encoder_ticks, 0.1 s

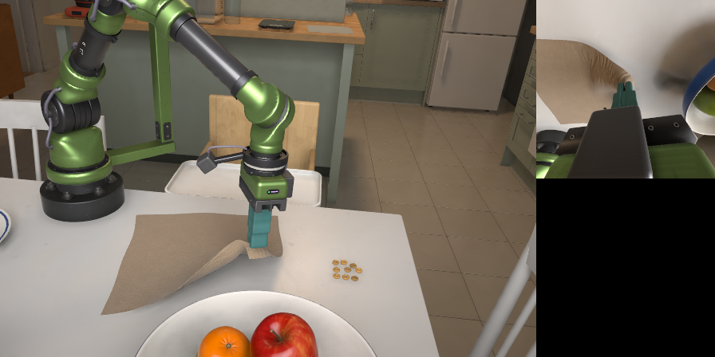R joints -12 34 9 89 -29 69 -64, 448 135 98, 1 -7 -100, 94 -35 3, 2. Camera 960 -271 529, -69 57 -44, 62 78 4
1907,2433,2146,3061,1719,2834,1323,2

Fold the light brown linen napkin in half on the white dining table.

1864,2381,2123,3122,1715,2837,1442,3
